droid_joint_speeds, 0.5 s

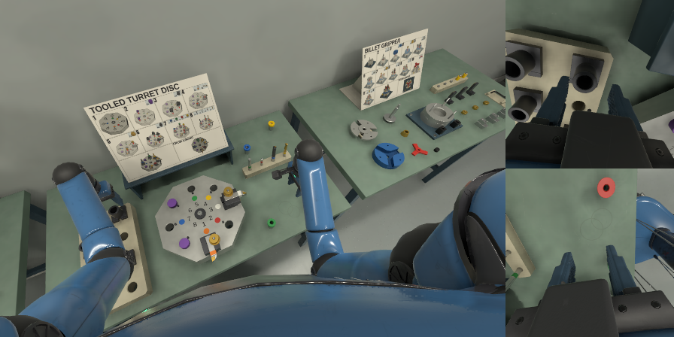R joints 5 2 110 0 -112 71, 437 -245 973, 0 0 -100, -97 -24 0, 46. L joints 27 23 74 0 -97 -12, 522 440 932, 0 0 -100, 25 -97 0, 56. Torso joints 807. Base. Head -11 58. Camera 97 -14 1718, 52 -10 -85, -20 -98 0

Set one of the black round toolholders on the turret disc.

[0.00, 0.00, 0.00, 0.00, 0.00, 0.00, 0.51, 0.04, -0.01, -0.16, 0.02, 0.18, -0.04, 0.40, 0.000, 0.000, 0.000, 0.000, 0.00, 0.00]
